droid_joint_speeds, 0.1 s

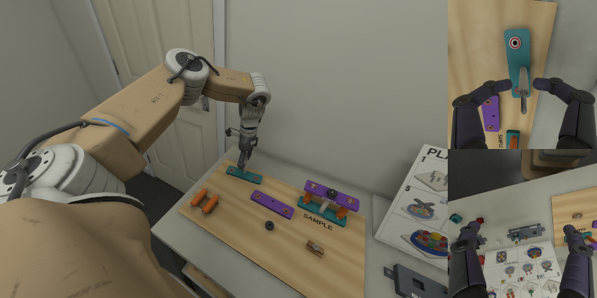R joints 145 29 -111 108 -83 46 74, 337 -231 308, 0 0 -100, 0 100 0, 126, tips 0 -74 146, 0 74 147. L joints 106 33 -126 67 -68 22 -34, 479 386 69, 0 0 -100, 93 38 0, 28, tips 0 23 130, 0 -22 131. Torso joints 468. Base. Head 48 39. Camera 82 64 549, 52 58 -63, 75 -67 0

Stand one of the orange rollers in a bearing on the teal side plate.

[0.00, 0.00, 0.00, 0.00, 0.00, 0.00, 0.00, 0.00, 0.000, 0.000, 0.000, 0.000, 0.000, 0.000, 0.00, 0.00, 0.00, 0.00, 0.00, 0.00, 0.00, 0.39, 0.000, 0.193, 0.067, 0.000, -0.195, 0.067, 0.000, 0.000, 0.000, 0.00, 0.00, 0.00]
